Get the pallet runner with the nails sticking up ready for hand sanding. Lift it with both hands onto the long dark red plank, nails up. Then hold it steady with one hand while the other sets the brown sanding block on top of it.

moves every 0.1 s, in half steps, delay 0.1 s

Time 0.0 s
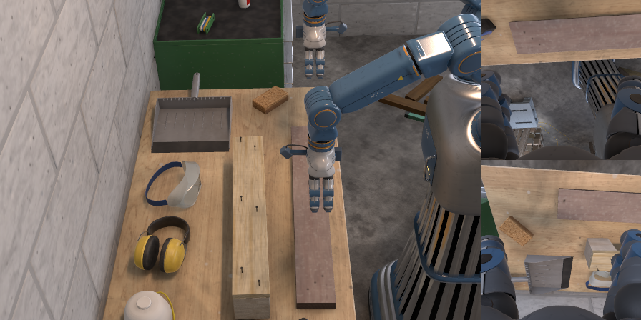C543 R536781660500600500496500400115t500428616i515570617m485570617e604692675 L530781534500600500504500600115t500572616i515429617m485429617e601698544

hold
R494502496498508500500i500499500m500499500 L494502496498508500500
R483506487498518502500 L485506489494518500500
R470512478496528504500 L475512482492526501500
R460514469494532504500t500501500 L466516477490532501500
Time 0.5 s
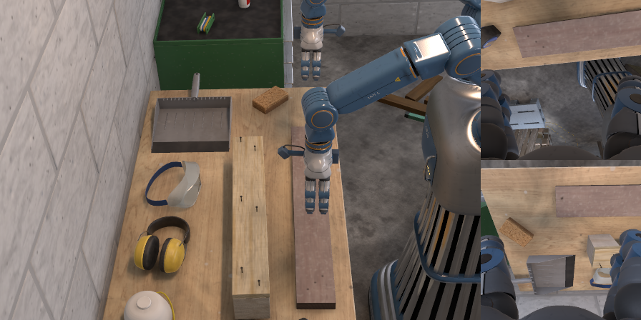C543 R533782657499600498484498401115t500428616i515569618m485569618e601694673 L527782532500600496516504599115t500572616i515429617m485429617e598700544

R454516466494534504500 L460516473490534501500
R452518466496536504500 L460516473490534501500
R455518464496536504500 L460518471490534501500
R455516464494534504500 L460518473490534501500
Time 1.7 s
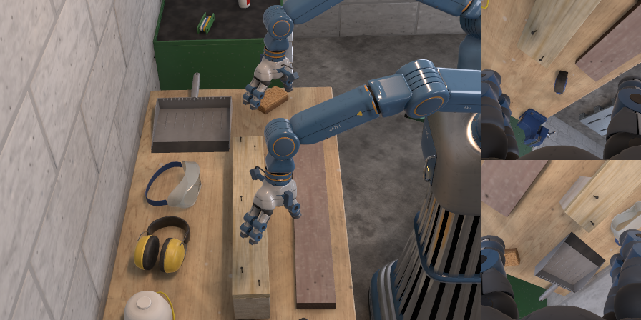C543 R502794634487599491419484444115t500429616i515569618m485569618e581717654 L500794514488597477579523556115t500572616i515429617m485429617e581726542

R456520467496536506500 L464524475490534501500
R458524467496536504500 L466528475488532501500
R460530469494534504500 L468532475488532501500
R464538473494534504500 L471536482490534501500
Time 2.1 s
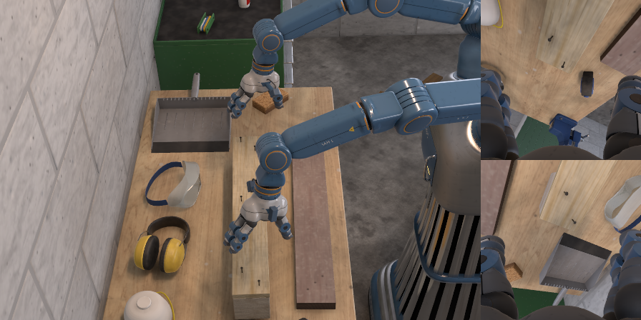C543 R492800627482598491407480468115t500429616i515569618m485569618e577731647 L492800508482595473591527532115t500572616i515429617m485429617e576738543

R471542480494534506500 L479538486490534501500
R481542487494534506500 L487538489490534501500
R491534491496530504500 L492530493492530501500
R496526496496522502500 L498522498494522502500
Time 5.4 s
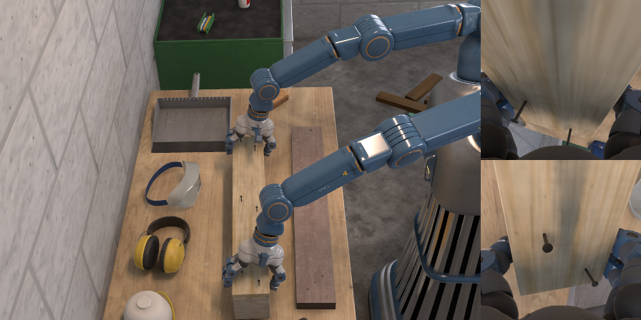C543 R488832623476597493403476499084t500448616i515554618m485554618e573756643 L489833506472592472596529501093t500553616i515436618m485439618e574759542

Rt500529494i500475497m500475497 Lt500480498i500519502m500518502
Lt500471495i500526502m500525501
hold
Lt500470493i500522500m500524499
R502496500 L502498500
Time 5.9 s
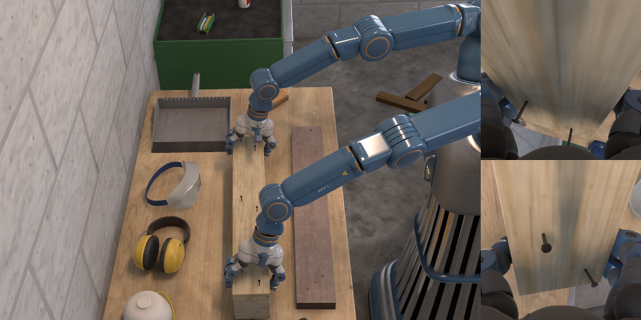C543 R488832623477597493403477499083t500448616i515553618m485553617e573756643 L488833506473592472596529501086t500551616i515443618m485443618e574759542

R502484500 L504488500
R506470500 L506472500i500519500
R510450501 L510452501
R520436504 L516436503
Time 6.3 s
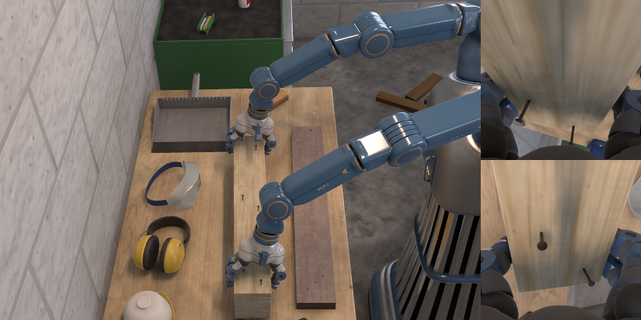C543 R488829624477597493403476499081t500448616i515552617m485552617e573749643 L489830506473592473596528501082t500550616i515446618m485445618e575752541

R545432513500502498500 L537434513500502500500
R570444525498502494500 L560442525498502496500e529390486
R584466532499502492500 L574462532498502494500e533400492
R588484535501502492500 L577482536500504494500
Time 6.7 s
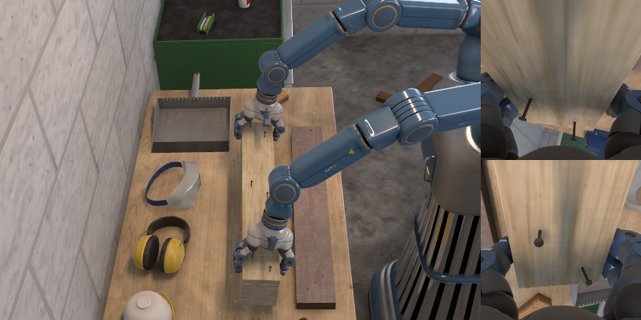C543 R497818626478597493403478500081t500448616i515552617m485552617e577731645 L496820509475593472596526500082t500550616i515446618m485445618e579736538

R589494537501502492500 L579494536500504494500
R590496535499502492500 L579494536498502494500
R591496537499504492500 L581494536498502494500
R587498537501502492500 L579498536500502494500
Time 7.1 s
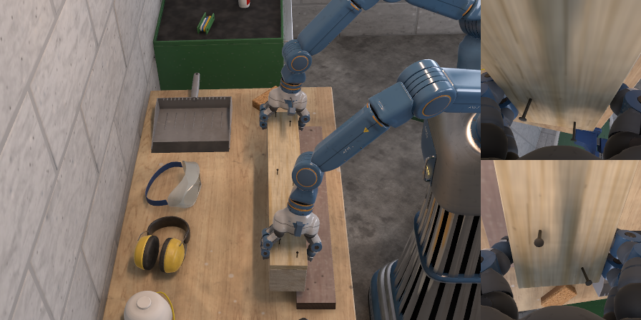C543 R515817634483598493402483502081t500448616i515552617m485552617e584714650 L513819516479594473598522498082t500549616i515446618m485445618e585719540

R570508529 L566508529500502496500
R551516520500502496500 L547516520
R527518512 L525518512
R512514505 L512512505
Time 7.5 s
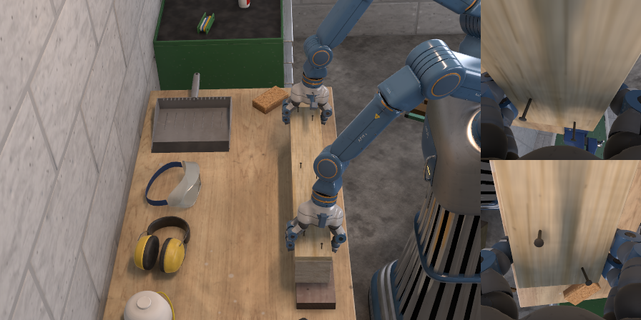C543 R531820641486599494401486504081t500448616i516552617m485552617e588707654 L528822523481594473598519497082t500549616i515446618m485445618e588712545

L504504502
R504498500
hold
hold
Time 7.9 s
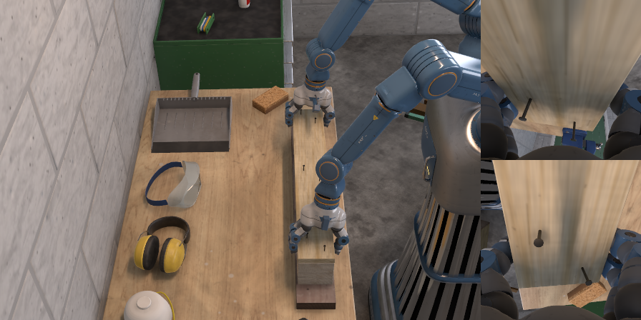C543 R532822641486599494401486504081t500448616i515552617m485552617e587708653 L528824523482595473598518497082t500549616i516446618m485445618e587712545

R500504500t500522497i500483499m500483499 L502504500t500479497i500513501m499517500
R500508500t500507500i500494500m500494500 L502508500t500493500i500505501m500506501
R502506502t500499500i500501500m500501500 L502506500t500501500i500499500m500499500
Rt500499500i500501500m500501500 Lt500501500m500499500
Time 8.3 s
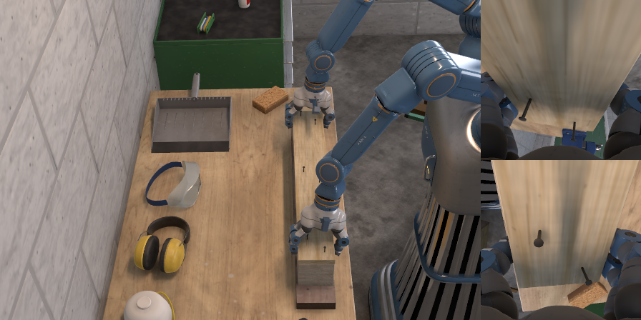C543 R531824641486599494401486504083t500447616i515553617m485552617e586709653 L528825524482595473598518497083t500550616i515445618m485444618e586713545

Rt500499500i500501500m500501500 L504502500500500500500t500502500i500499500m500499500
Rt500498500i500501500m500501500 Lt500502500i500499500m500499500
R504498500t500493500i500505500m500505500 L504500498t500507500i500495500m500495500
R504494500t500491500i500509500m500509500 L506498500t500515500i500489500m500490500
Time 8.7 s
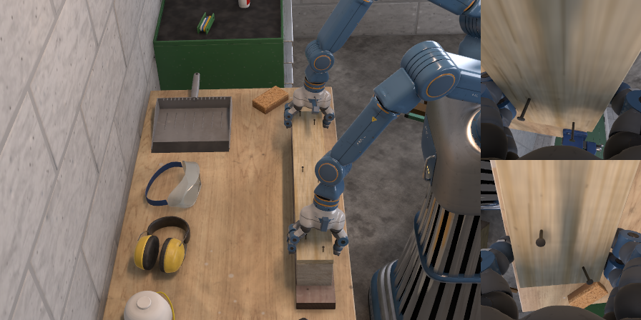C543 R531824641487599494401487504087t500446616i516555617m485555617e586709654 L528825524482595473598518497088t500552616i515442618m485441618e586713545

R504480500i500509500m500509500 L505496508502500498500t500513500i500488499
R500462502i500504500m500504500 L502496520506500496500i500490499
R497442510i500499500m500499500 L501494534508502495500i500497500m500500499
R494430522m500498500e529464512 L500492546513502493500i500503500m500503500
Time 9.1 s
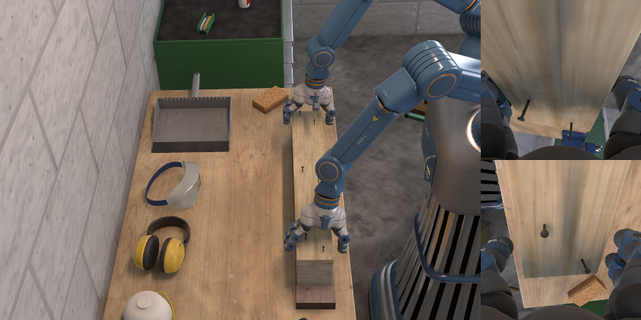C543 R532818642487599494401487504103t500438616i516563617m485563617e590704655 L528824527483596476599516497113t500566616i515429617m485431618e587713544

R486436547500508498500 L502492556515502489500i500507501m500504500
R479450571498518496500 L503492560515502487500
R471476586498524496500 L503492564517502487500
R467498596498528496500 L501490564517500489500
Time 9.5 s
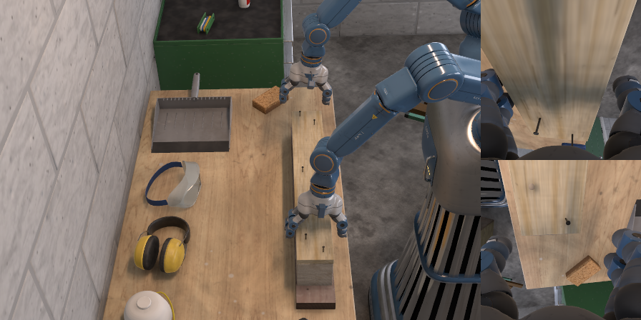C543 R528805653488599494401488513101t500437616i516561617m485561617e593701662 L528823539491599487600509497108t500566616i515435618m485436618e587714543

R465512596498528496500 L502490558515500489500
R461516591498528496500 L502492550515502489500
R459520589498528496500 L501494538511502493500
R459524589500528496500 L500498526506500494500
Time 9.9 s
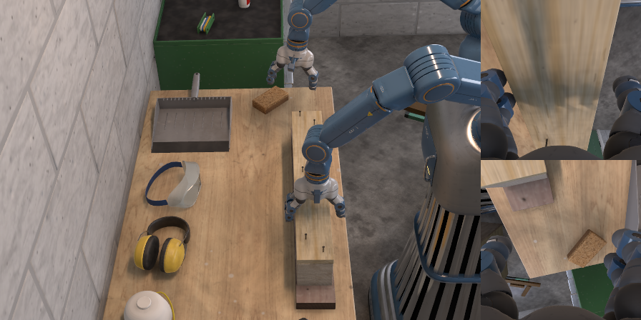C543 R519808674490599495406492533101t500437616i516561617m485561617e586710670 L529821551499600498600501497108t500566616i515435618m485436618e586715543

R459528589500528496500 L501498514
R459534585498528496500 L502498504502500500500
R462550575498528496500
R469564564498528496500
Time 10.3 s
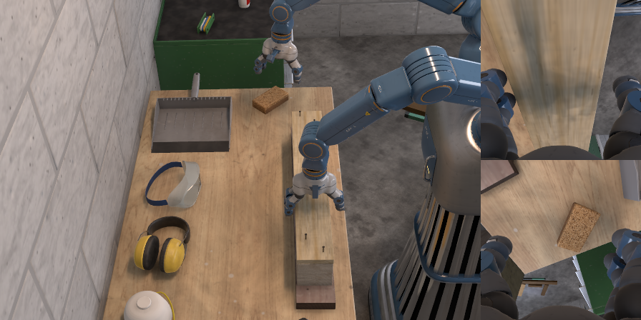C543 R510815693493600496415496553101t500437616i516561617m485561617e578726677 L529821554500600500600500497108t500566616i515435618m485436618e586715543

R479570545498528496500
R486568527500528498500
R493554514500522498500
R498538504500516498500
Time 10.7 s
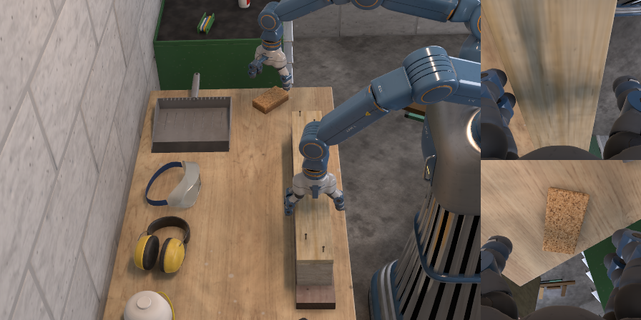C543 R506830702496600497428500569101t500437616i516561617m485561617e574744681 L528821554500600500600500497108t500566616i515435618m485436618e586715543

R500520500
hold
hold
hold
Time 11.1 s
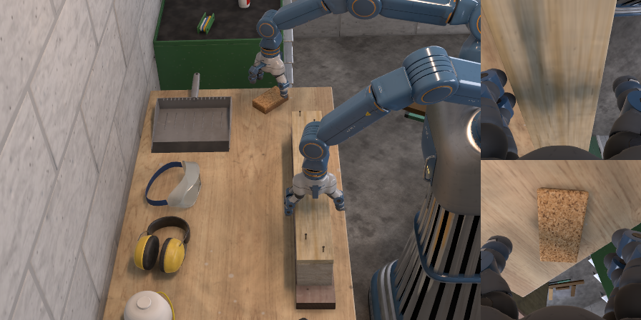C543 R506834702497600497432500573101t500437616i516561617m485561617e574747681 L529821554500600500600500497108t500566616i515435618m485436618e586715543

R502514500t500505500i500495500m500495500
R502532500
R502544500t500505500i500495500m500495500
R500544500t500505500i500495500m500495500
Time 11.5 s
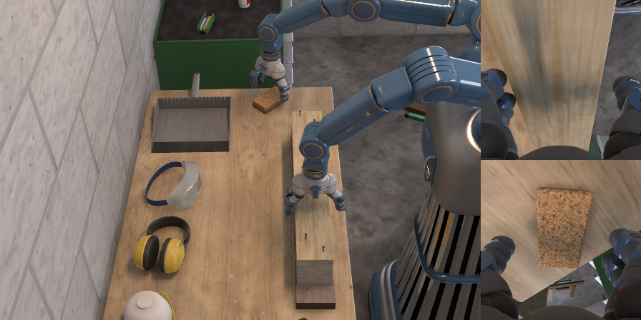C543 R506840702497600497431500573093t500441616i516557617m485557617e574751681 L529821554500600500600500497108t500566616i515435618m485436618e586715543

R502538500t500505500i500495500m500495500
R502526500t500505500i500495500m500495500
R500516500t500505500i500495500m500495500
R500510500t500505500i500495500m500495500
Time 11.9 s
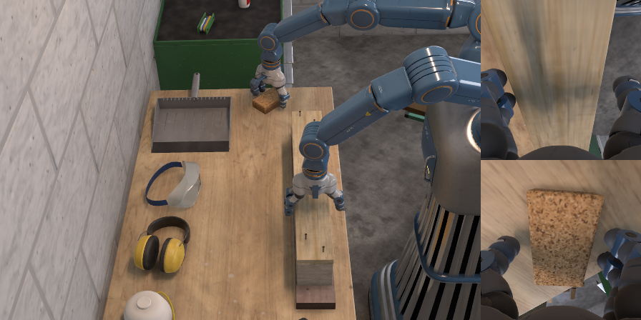C543 R506847702496600497431500573083t500447616i516552617m485552617e573757682 L529821554500600500600500497108t500566616i515435618m485436618e586715543

Rt500505500i500495500m500495500
Rt500505500i500495500m500495500
Rt500505500i500495500m500495500
Rt500505500i500495500m500495500
Rt500505500i500495500m500495500
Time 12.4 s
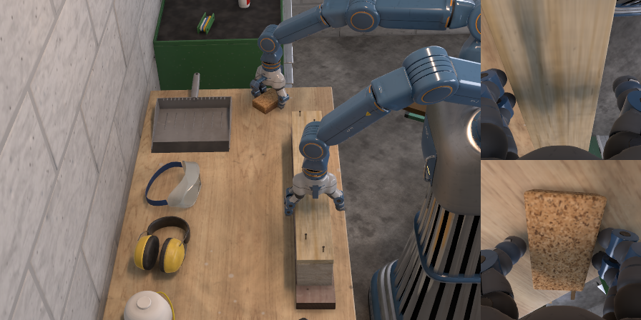C543 R506847702496600497431500573070t500453616i516546617m485546617e573758682 L529821554500600500600500497108t500566616i515435618m485436618e586715543

Rt500505500i500495500m500495500
Rt500505500i500495500m500495500
Rt500505500i500495500m500495500
Rt500505500i500495500m500495500
Rt500501500i499500500m500499500
Rt500504499i500497499m500497499
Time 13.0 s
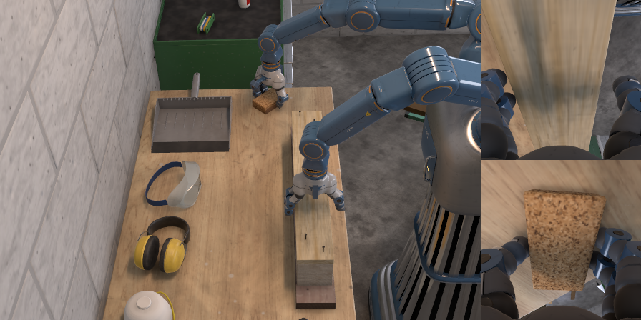C543 R506847702496600497431500573059t500459616i515541617m485540617e573758682 L529821554500600500600500497108t500566616i515435618m485436618e586715543

Rt500508498i500494499m500495499
Rt500510498i500492499m500492499
R502496500
R502486500t500510498i500491499m500492499
R500470500
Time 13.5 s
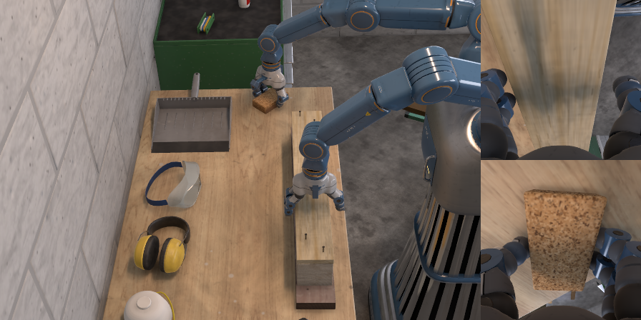C543 R506847702496600497431500573057t500460616i515540617m485540617e573758682 L529821554500600500600500497108t500566616i515435618m485436618e586715543

R500454500
R502442500
R502446498
R502460500
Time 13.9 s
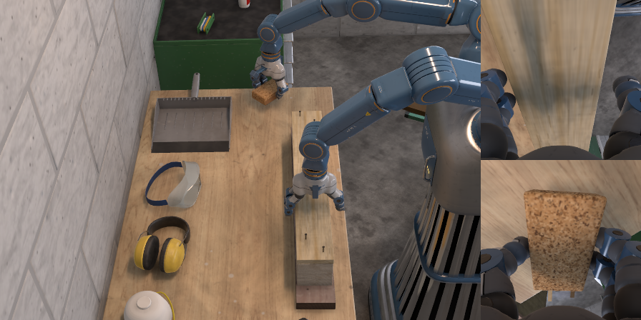C543 R506835702496600497431500573057t500460616i515540618m485540617e574747681 L529821554500600500600500497108t500566616i515435618m485436618e586715543

R500478500
hold
hold
R502500500
R502496498 Lt500497500i500502499m500502499
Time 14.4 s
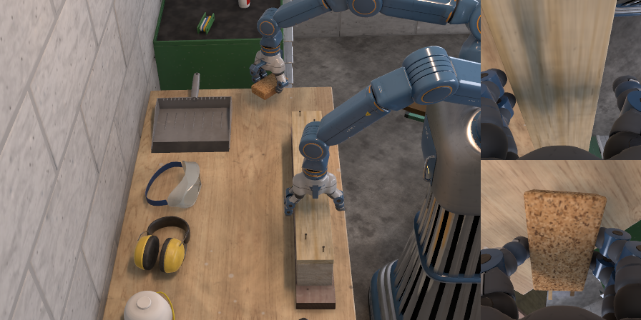C543 R506833702496600497431500573057t500460616i515540618m485540617e574745681 L529821554500600500600500497108t500566616i515435618m485436618e586715543

R505480486500494500500t500508499i500492499 L500500500t500495500i500504499m500504499
R508462473500488500500i500493499m500493499 L498500502t500495500m500504500
R511442457500482500500 Lt500495500i500505500m500505500
R514430447500480500500 Lt500495500i500505500m500505500
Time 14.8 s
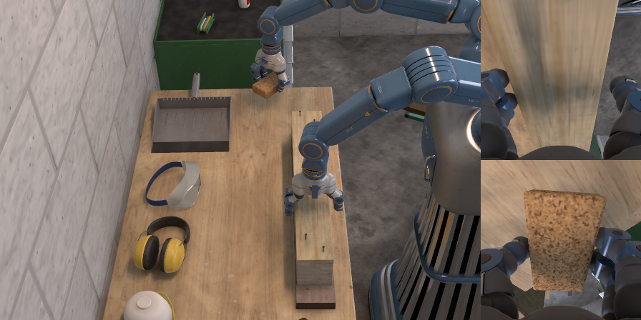C543 R507827698497600496427500568057t500460616i515540618m485539617e575736678 L528821554500600500600500497100t500562616i515439617m485440617e586715543

R516422443500480500500m500494499 Lt500495500i500506500m500505500
R517424441500480500500 Lt500495500i500505500m500505500
R519430437500480500500t500508499e521436461 Lt500495500i500506500m500505500
R519438431500480498500 Lt500495500i500501500m499500500
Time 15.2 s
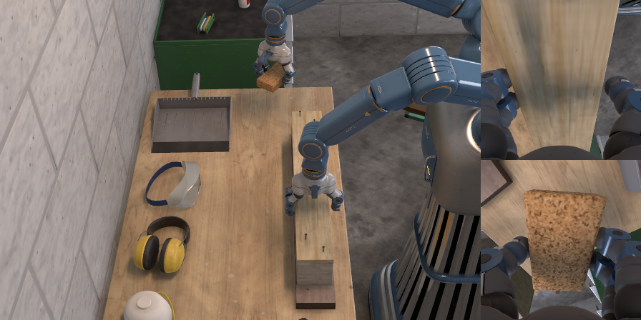C543 R510811685497600496417499556057t500460616i515540618m485540617e580720671 L528821554500600500600500497090t500556616i515444617m485444617e586715543

R522452421500480498500 Lt500495500m500499500
R525468414500482500500 Lt500495500i500499500
R525484410500482500500 Lt500499500i500502500m500502500
R525494408498480500500 Lt500498500i500506501m500506501
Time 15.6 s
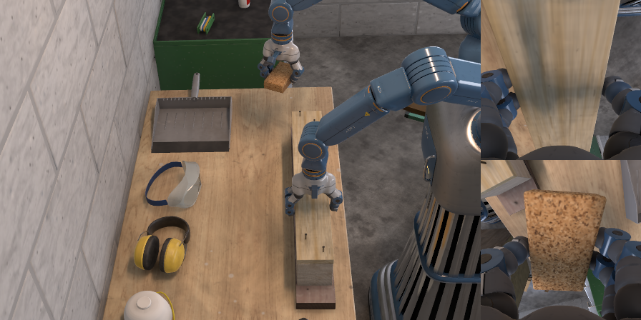C543 R515802668497600496410499544057t500460616i515540618m485540617e585711662 L528821554500600500600500497086t500552616i515444617m485443617e586715543

R525498408498480500500 Lt500495500i500509501m500508501
R525498408500480500500 Lt500493500i500509501m500508501
R525498408500480498500 Lm500508500
R525500408500480498500
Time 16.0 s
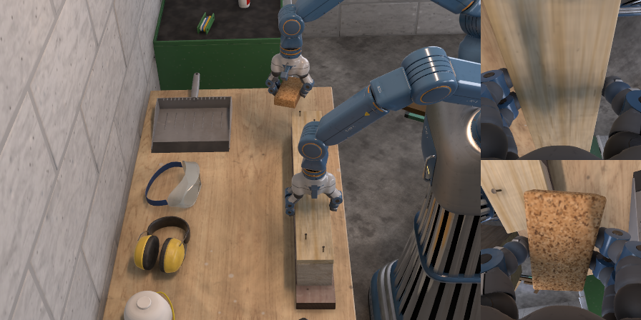C543 R520802647498600495404500529057t500460616i515540618m485540617e588707653 L528821554500600500600500497084t500552616i516446617m485445618e586715543

R525500408500480500500 Lt500493500
R525498408500480500500
R527500408500480500500
R525506410500482500500
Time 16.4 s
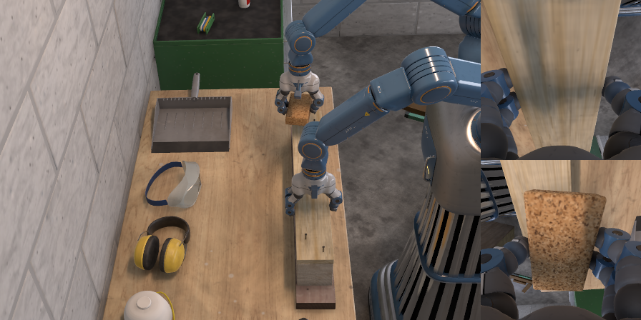C543 R526802627500600495401500514057t500460616i515540618m485540617e590707644 L528821554500600500600500497083t500552616i516446617m485445617e586715543

R522522423500486500500
R517536439498488500500
R511542463
R505540484
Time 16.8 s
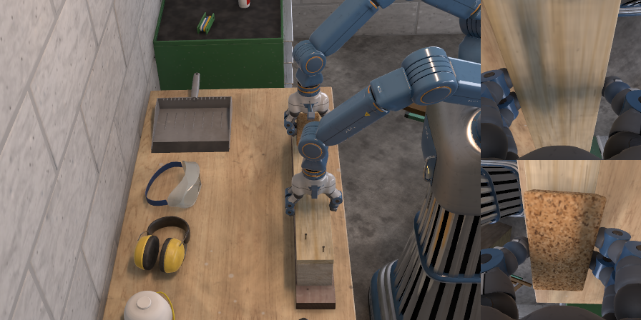C543 R530807612500600495400501504057t500460616i515540618m485540617e590709638 L528821554500600500600500497083t500551616i516446617m485445617e586716543

R504530496
R502520500500500502500
R502512500
R502506500
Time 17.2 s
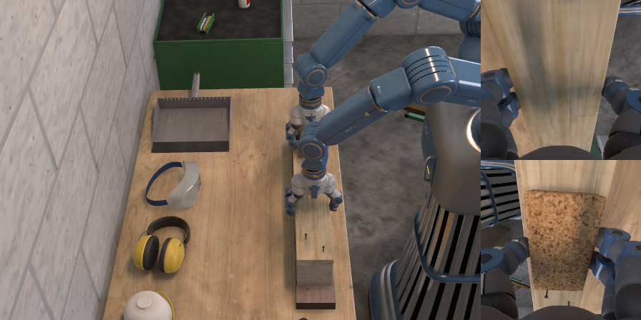C543 R530814610500600495400500504057t500460616i515540618m485540617e588713635 L528821554500600500600500497083t500551616i516446617m485445617e586715543

R502502500
hold
hold
hold
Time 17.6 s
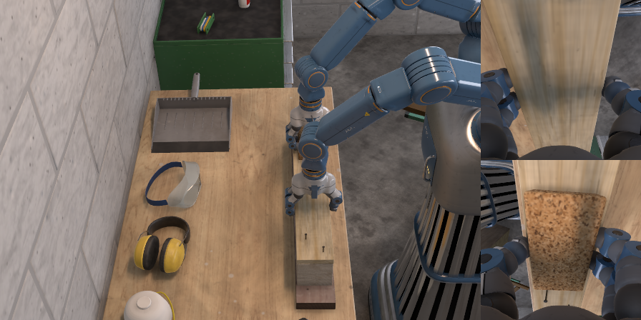C543 R530815610500600495400500504060t500458616i515541618m485541617e588714635 L528821554500600500600500497083t500551616i516446617m485445617e586715543

Rt500504499i500497499m500497499
Rt500501500i500499500m500499500
Rt500499500i500501500m500501500
Rt500498500i500502500m500502500
Rt500498500i500502500m500502500
Rt500497500i500503500m500503500
Rt500494500i500506500m500506500
Ri500504500m500505500
Rm500503500
hold
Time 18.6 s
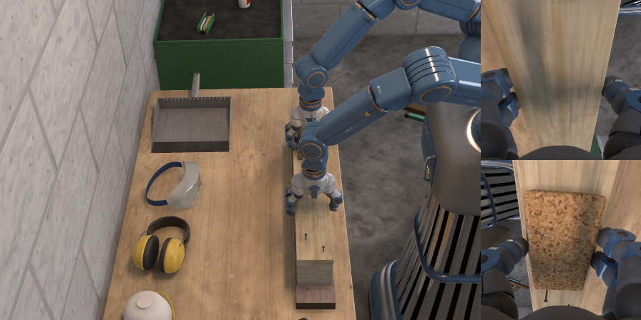C543 R530815610500600495400500504070t500453616i515546618m485546617e588714635 L528821554500600500600500497083t500551616i516446617m485445617e586715543

hold
hold
R502486500t500494500i500506500m500506500 Lt500496500i500504500m500504500
R502468500t500489500i500512500m500512500 Lt500499500i500501500m500501500
R504448502t500484500i500517500m500516500 Lt500501500i500499500m500499500
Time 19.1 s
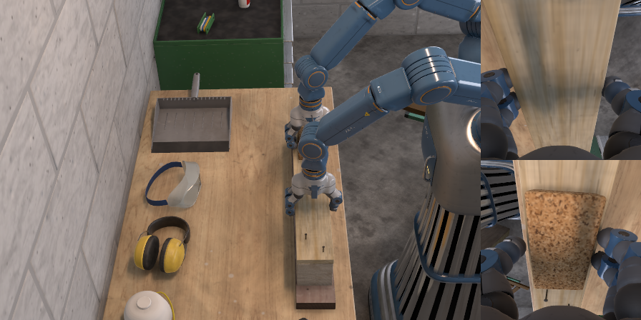C543 R530813610500600495400500504076t500450616i515548618m485548618e589712636 L528821554500600500600500497084t500552616i516445617m485445617e586715543

R508434507t500485500i500515500m500515500 Lt500502500i500498500m500498500
R515426513 Lt500503500i500498500m500498500
R521424518t500495499i500505499 L502496500t500503500i500497500m500497500
R526434522 L502482500t500510500i500492500m500492500
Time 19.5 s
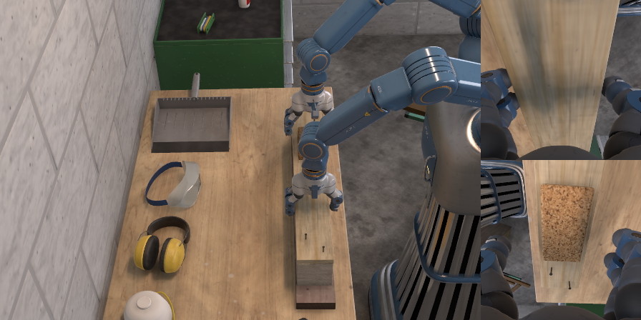C543 R532798612499600495400500504107t500434616i515564618m485564618e595702640 L528821554500600500600500497088t500554616i516443617m485443617e586715543

R528446524 L500462500t500514500i500491501m500489500
R522462522 L502438498i500491500m500491500
R517476515 L507418492i500496500m500497500
R510490507 L513410487
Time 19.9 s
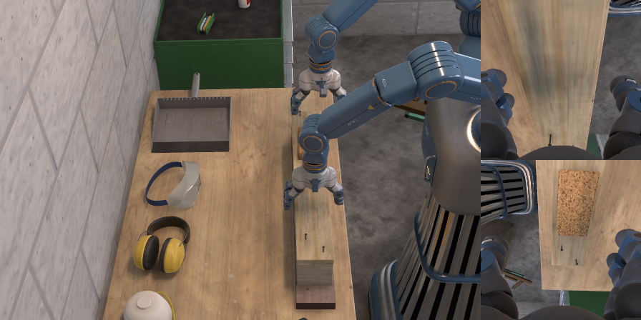C543 R537788617500600495400500504109t500433616i515565617m485565618e601695644 L529811553500600500600500497111t500567616i516433617m485432617e591708543

L517410481i500501500
L522420476
L524434474
L522454478
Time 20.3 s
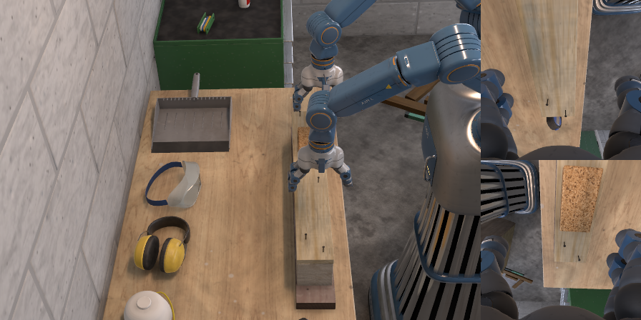C543 R538787617500600495400500504109t500433616i515565617m485565618e601695644 L533792549500600500600500497112t500568616i516434618m485434617e601699541

L515472483
L509486491
hold
hold
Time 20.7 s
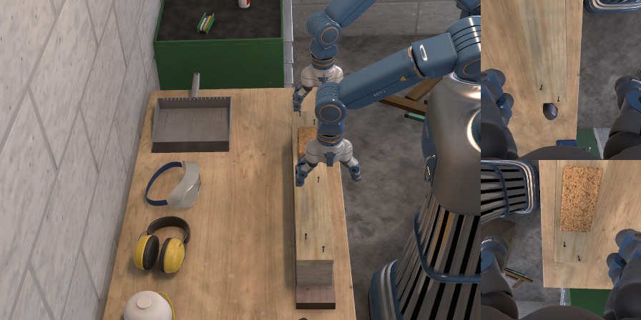C543 R538787617500600495400500504109t500433616i515565617m485565618e601695644 L535787546500600500600500497112t500568616i516434618m485434617e604697541

hold
R502498500
hold
hold
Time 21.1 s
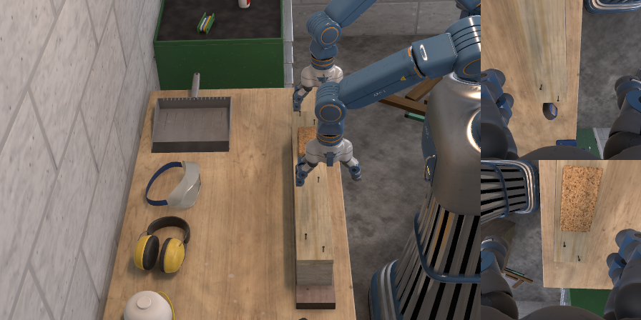C543 R538787617500600495400500504109t500433616i515565617m485565618e601695644 L535787546500600500600500497112t500568616i516434618m485434617e604697541

hold
hold
hold
hold
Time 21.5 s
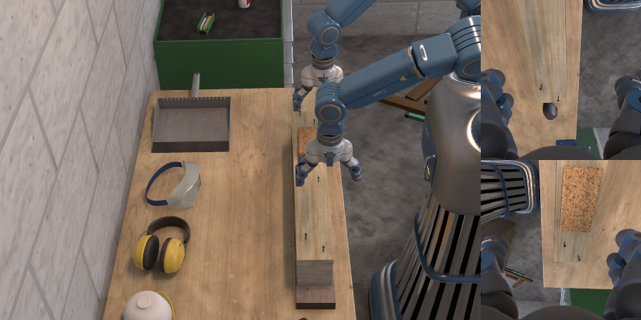C543 R538787618500600495400500504109t500433616i515565617m485565618e601695644 L535787546500600500600500497112t500568616i516434618m485434617e604697541

done
